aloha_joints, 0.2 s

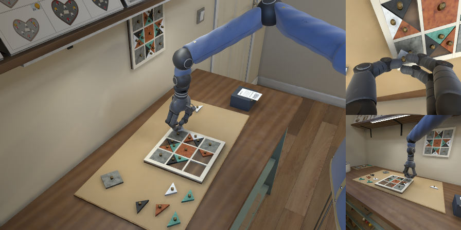R joints 99 51 -116 98 -69 -1 75, 779 -406 63, 6 -2 -100, 49 87 1, 0, tips 0 -13 159, 15 13 161, -15 4 157. Torso joints 774. Base. Camera 444 764 1004, 24 -77 -58, -96 -29 -1
[1.719, 0.894, -2.028, 1.711, -1.196, -0.014, 1.318, 0.00, 0.000, -0.013, 0.159, 0.015, 0.013, 0.161, -0.015, 0.004, 0.157, 0.774, 0.000, 0.000, 0.000]

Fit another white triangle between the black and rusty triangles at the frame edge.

[1.694, 0.822, -1.993, 1.690, -1.196, -0.024, 1.381, 0.00, 0.000, -0.006, 0.154, 0.015, 0.003, 0.156, -0.015, 0.004, 0.157, 0.775, 0.000, 0.000, 0.000]
